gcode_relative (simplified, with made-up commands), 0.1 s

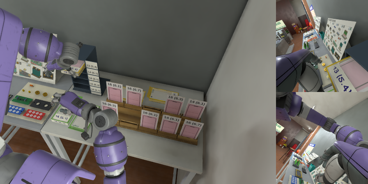R 337 80 248, 3 76 -64, 7 64 76, 24, tips 15 28 124, 24 66 126, 6 66 125, -10 40 66. L 525 221 221, 24 8 -97, 18 -98 -3, 96, tips 15 16 121, 21 -106 124, 4 -110 124, -13 -110 120. Base. Camera 12 -379 857, 64 25 -72, 40 -91 5

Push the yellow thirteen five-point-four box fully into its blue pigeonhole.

T1 G91 G1 X0.0 Y0.0 Z0.0 A0.0 B0.0 C0.0 S24.2
T2 G91 G1 X5.4 Y5.5 Z0.1
